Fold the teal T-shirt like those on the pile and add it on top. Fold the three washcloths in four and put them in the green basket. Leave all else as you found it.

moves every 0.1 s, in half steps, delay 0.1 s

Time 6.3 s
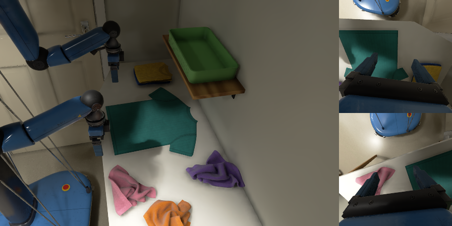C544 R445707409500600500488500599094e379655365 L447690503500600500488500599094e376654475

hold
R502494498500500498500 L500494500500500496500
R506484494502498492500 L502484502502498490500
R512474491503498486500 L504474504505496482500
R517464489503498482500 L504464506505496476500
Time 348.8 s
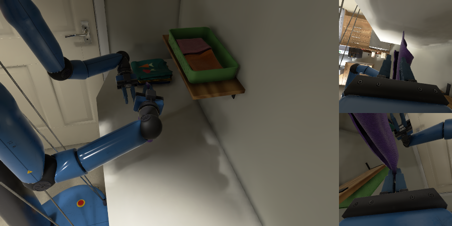C544 R490652435490517598402479494009e424656343 L469700466527542413595500530026e402653460

L500500500
R500498500
R500498500
hold
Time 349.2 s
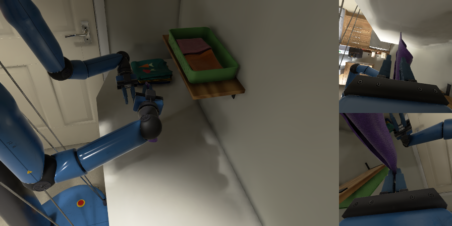C544 R490652435490517598402479494009e424656343 L470700466527542413595500530026e402653460

hold
hold
hold
hold
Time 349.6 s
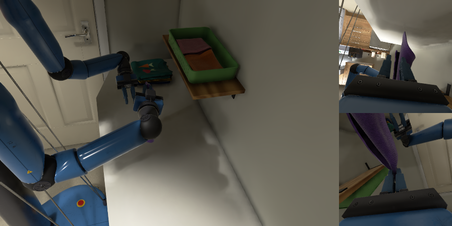C544 R490652435491517598402479494009e424656343 L470700466527542413595500530026e402653460

hold
hold
hold
hold
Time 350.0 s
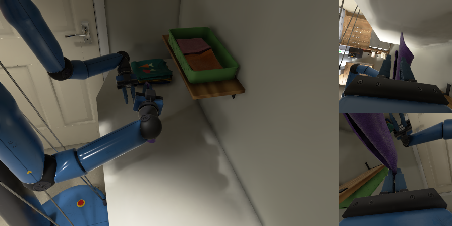C544 R490652435491517598402479494009e424656343 L470700466527542413595500530026e402653460

hold
hold
hold
hold
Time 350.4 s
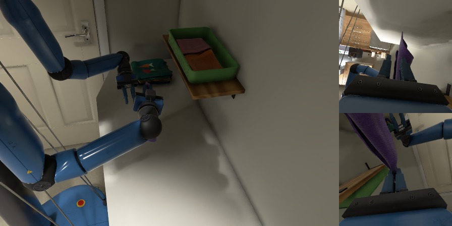C544 R490652435491517598402479494009e424656343 L470700466527542413595500530026e402653460

hold
hold
hold
hold
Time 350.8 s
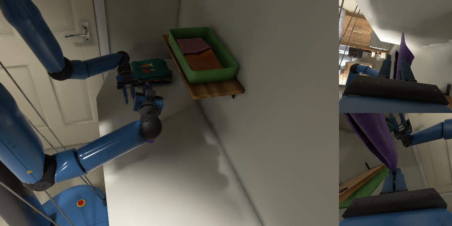C544 R490652435491517598402479494009e424656343 L470700466527542413595500530026e402653460

hold
hold
hold
hold
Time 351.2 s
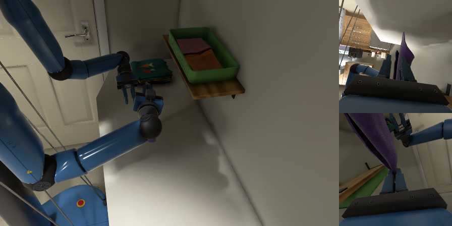C544 R490652435491517598402479494009e424656343 L470700466527542413595500530026e402653460

hold
hold
hold
hold
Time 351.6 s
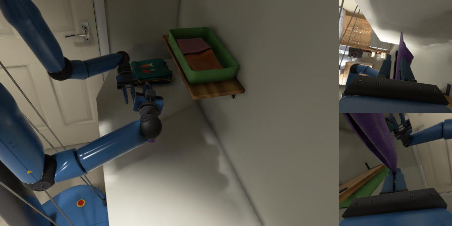C544 R490652435491517598402479494009e424656343 L470700466527542413595500530026e402653460

hold
hold
hold
hold
